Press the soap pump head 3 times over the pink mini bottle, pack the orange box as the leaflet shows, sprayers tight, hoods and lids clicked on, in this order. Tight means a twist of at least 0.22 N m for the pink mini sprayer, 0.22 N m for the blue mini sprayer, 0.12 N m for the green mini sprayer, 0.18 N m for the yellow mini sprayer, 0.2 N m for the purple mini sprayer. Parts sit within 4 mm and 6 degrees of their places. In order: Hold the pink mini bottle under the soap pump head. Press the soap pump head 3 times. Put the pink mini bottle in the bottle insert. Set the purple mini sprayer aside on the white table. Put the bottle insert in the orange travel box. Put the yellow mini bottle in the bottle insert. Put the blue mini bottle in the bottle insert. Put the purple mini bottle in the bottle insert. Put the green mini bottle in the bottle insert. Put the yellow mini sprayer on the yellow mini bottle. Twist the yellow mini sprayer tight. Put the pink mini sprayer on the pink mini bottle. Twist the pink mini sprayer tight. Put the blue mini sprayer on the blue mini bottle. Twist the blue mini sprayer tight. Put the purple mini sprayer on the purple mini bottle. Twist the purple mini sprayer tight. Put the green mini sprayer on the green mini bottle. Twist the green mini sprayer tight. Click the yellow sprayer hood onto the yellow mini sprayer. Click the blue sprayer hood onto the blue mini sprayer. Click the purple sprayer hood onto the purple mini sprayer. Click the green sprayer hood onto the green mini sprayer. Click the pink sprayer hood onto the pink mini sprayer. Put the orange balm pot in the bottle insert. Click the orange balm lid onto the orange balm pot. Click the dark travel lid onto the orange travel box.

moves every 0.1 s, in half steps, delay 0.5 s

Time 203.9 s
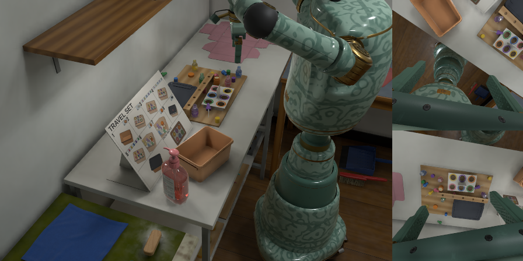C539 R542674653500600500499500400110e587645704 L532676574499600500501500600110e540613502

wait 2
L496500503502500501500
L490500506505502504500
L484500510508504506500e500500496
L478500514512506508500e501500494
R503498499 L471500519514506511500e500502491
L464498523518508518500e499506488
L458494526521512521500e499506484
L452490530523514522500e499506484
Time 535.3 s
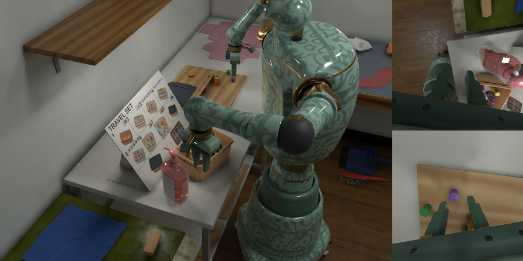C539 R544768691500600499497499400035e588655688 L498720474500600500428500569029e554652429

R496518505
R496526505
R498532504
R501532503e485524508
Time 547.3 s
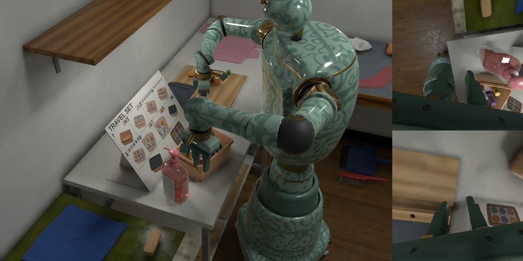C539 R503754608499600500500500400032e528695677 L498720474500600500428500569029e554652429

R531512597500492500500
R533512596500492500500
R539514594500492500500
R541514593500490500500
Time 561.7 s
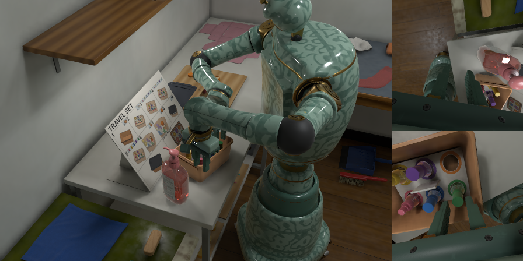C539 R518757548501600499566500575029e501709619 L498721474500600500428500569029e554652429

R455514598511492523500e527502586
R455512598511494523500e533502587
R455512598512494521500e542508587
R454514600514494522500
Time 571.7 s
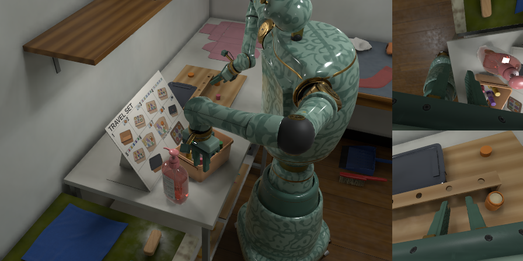C539 R512765674436572527538498592030e571663691 L498720474500600500428500569029e554652429

R533484432487500467503e451450472
R548484415485500466500e448450466
R554484408485500466500e447454463
R553488410487500467500
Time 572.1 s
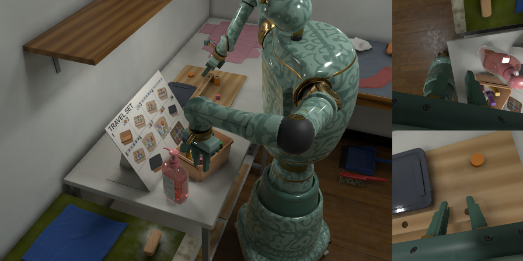C539 R505762685457588518538500593032e564651688 L498720474500600500428500569029e554652429

R547500423489500472500
R538516441491500478500
R526530464494500486500
R515540483497500492500
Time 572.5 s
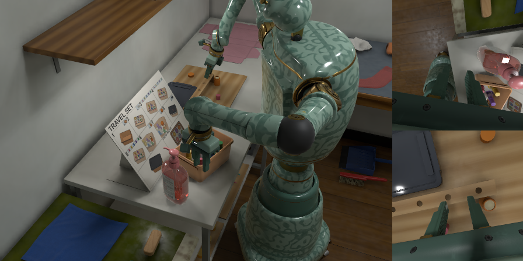C539 R511759672476597510538500592035e556643683 L498720474500600500428500569029e554652429

R505540494
R501530498498500499500
R501516498
hold
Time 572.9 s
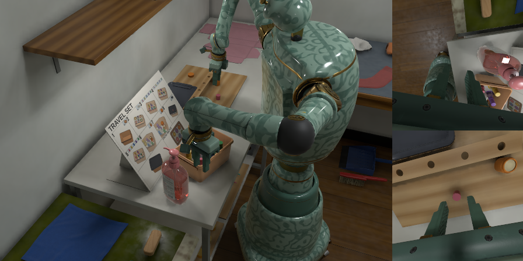C539 R520759655496600502538500592035e547640678 L498721474500600500428500569029e554652429

R502500501
hold
hold
R499504502
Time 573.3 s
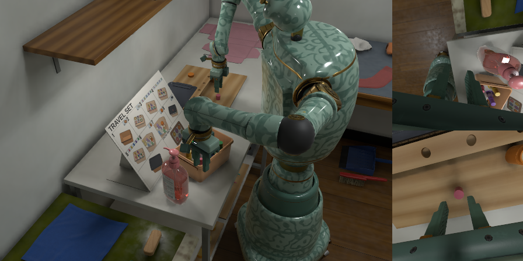C539 R521767653500600500538500593035e544650682 L498720474500600500428500569029e554652429

R501510503
R503518504
R501526503
R501532503
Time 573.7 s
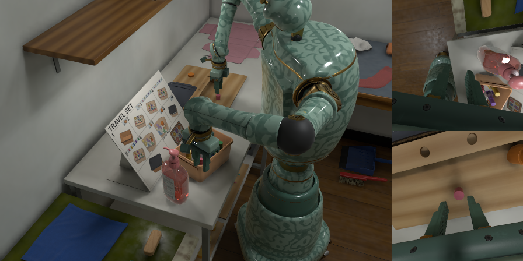C539 R522768653500600500538500593035e545651682 L498720474500600500428500569029e554652429

R501534503
R501528503
R500520500
R500512500
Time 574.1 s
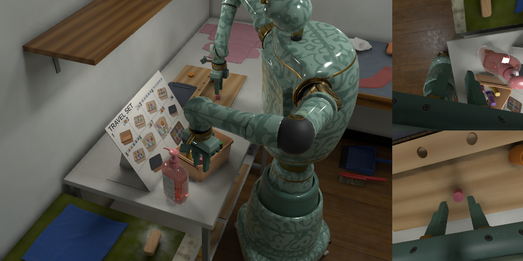C539 R522771653500600500538500593035e545655684 L498720474500600500428500569029e554652429

R500508500
hold
hold
R501498498500500500465
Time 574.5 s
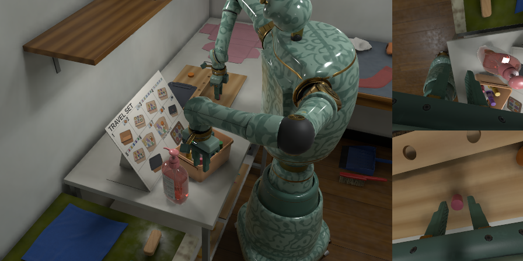C539 R522777654500600500538500592035e546662687 L498720474500600500428500569029e554652429

hold
hold
hold
hold
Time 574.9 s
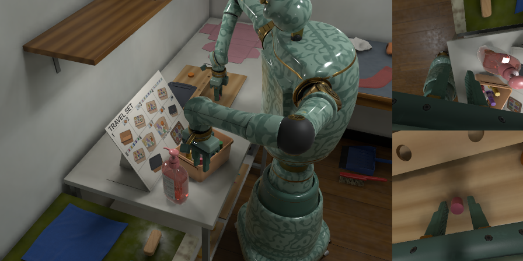C539 R522779654500600500538500593035e547665688 L498720474500600500428500569029e554652429

hold
Re516510508
Re528524511
R501500503e531522513
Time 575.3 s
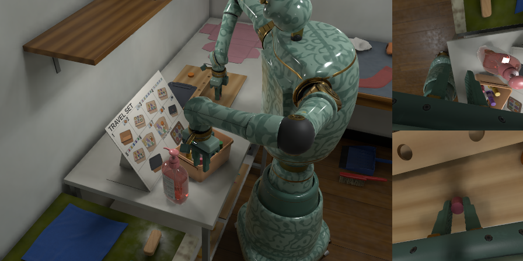C539 R522779654500600500538500593020e547665687 L498720474500600500428500569029e554652429

Re531524510
Re527524509
Re519516507
Re518514504
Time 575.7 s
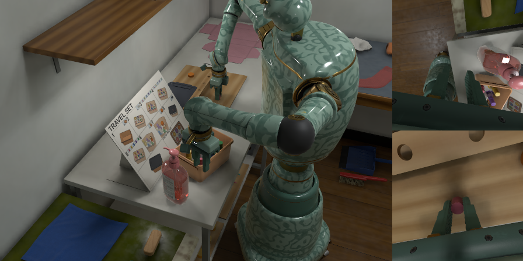C539 R522779654500600500538500592020e550667689 L498721474500600500428500569029e554652429

Re515512505
Re513510504 Le499498502
hold
Re513508502
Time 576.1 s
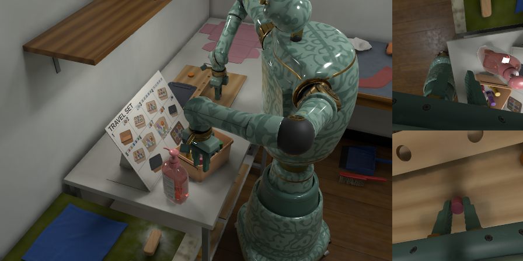C539 R522779654500600500538500593020e555671691 L498720474500600500428500569029e554652429

R500492500e512502503 Le500502500
R499482497
R493472483
R488468465
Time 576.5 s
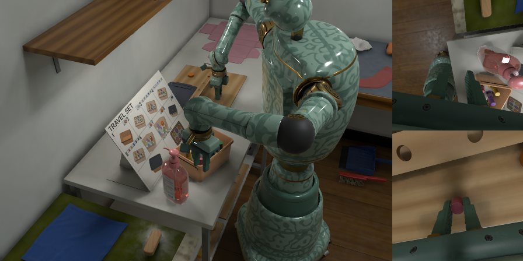C539 R522779654500600500538500593020e558674691 L498720474500600500428500569029e554652430

R479466443
R470466425
R463470415
R460474409
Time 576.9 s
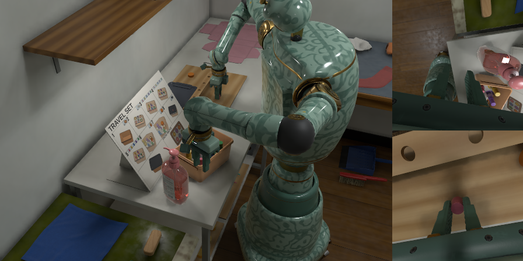C539 R521777653500600500538500593020e560674692 L498720474500600500428500569029e554652429

R460476405
R460476405
R460476405
R460476405
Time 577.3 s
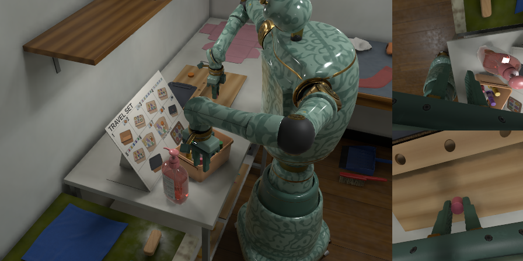C539 R517770642500600500538500593020e557680691 L498720474500600500428500569029e554652429

R462476404
R467476404499498502500
R477476402
R486476400
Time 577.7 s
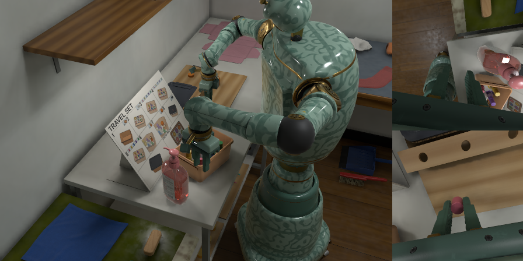C539 R508765621500600500538500592020e545703684 L498720474500600500428500569029e554652429

R494476397500500500500
R502478396
R503478397
R504476395
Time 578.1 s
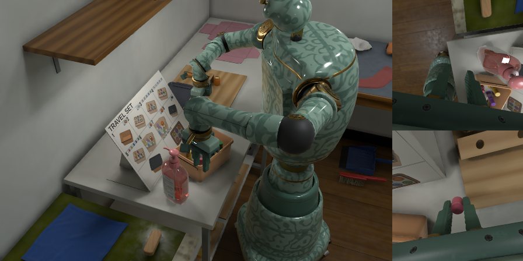C539 R498759597500600500537500593020e522714663 L498720474500600500428500569029e554652429

R504476395e464488400
R506478396e474490398
R506478396e480486399
R506478396e486484400
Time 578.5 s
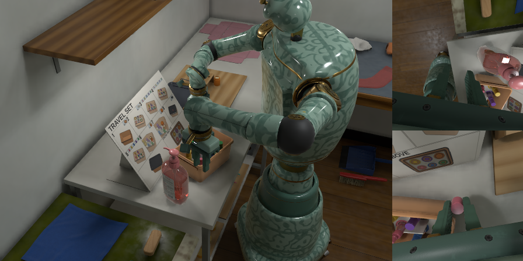C539 R497754578500600501537499593020e511713648 L498720474500600500428500569029e554652429

R503482402e497486405
R504488409498498499500e504492413
R504500428e511502432
R502512450
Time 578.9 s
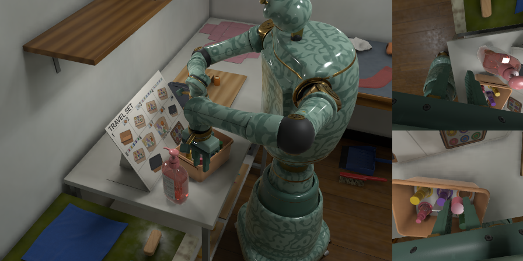C539 R498749552500600501537499593020e501708620 L498721474500600500428500569029e554652429

R500518473
R501518489
R501512498
hold
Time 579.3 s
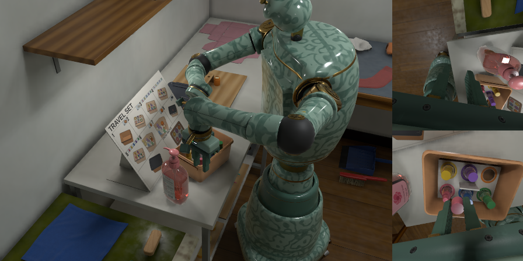C539 R499746533500600501536499593020e500706604 L498720474500600500428500569029e554652429

hold
R501506503
R501516503497500501500
R502528501
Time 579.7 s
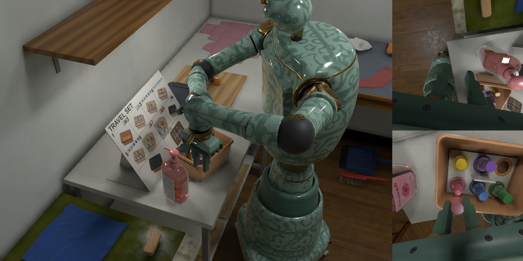C539 R499749526500600501536499593020e503708597 L498720474500600500428500569029e554652429

R504536502
R504538502
R502538501
R502534501
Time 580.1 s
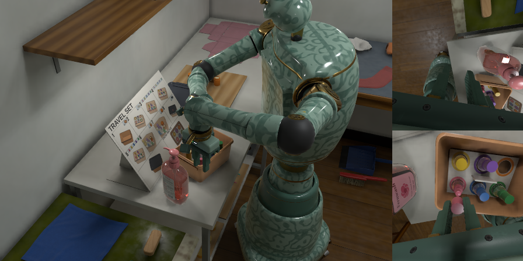C539 R499750526500600501536500593020e503709597 L498720474500600500428500569029e554652429

R500530500
R500526500498500499500e515524501
R502520501
R502514501
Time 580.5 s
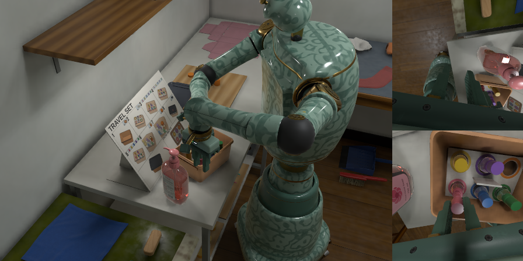C539 R499759526500600499536501593020e506716598 L498720474500600500428500569029e554652429

R502516501
hold
hold
hold
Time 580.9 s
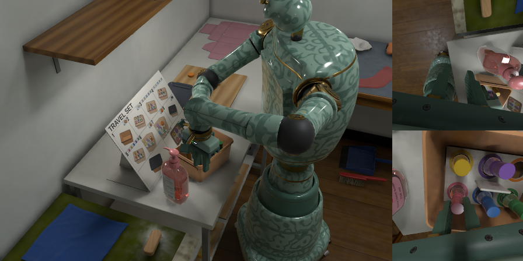C539 R499764526500600499536501593020e509720598 L498720474500600500428500569029e554652429

hold
hold
hold
hold
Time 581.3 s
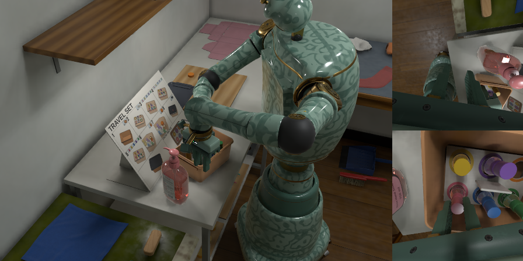C539 R499765526500600499536501593020e509720598 L498720474500600500428500569029e554652429

hold
R499514502
R499512502
R501506503
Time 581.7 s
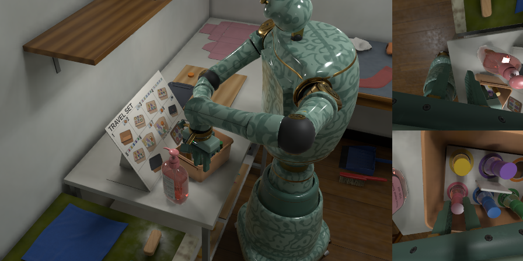C539 R499765526500600499536501593020e509720598 L498720474500600500428500569029e554652429

R501500503
R502494501
R502488501
R500486500
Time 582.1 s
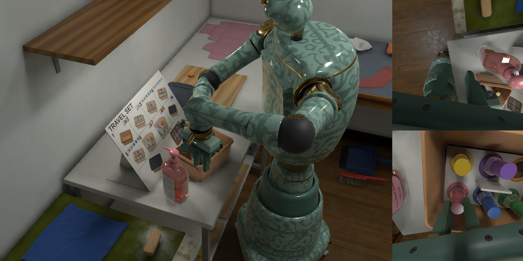C539 R499765526500600499536501593020e509720598 L498720474500600500428500569029e554652429

R500490500
hold
hold
hold
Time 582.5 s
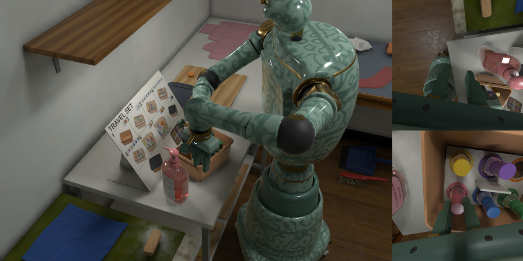C539 R499764526500600499536501593020e508720598 L498721474500600500428500569029e554652429

R502502501
R500504500
R500506500
R502508501
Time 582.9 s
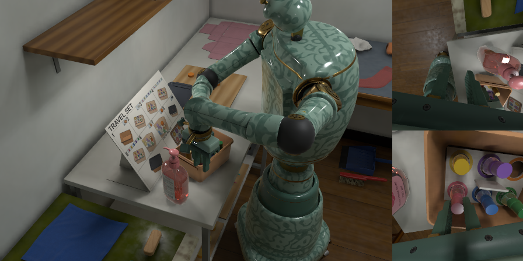C539 R499762526500600499536501593020e508718598 L498720474500600500428500569029e554652429

R502508501
R500506500
R500502500
R499500502500500500515
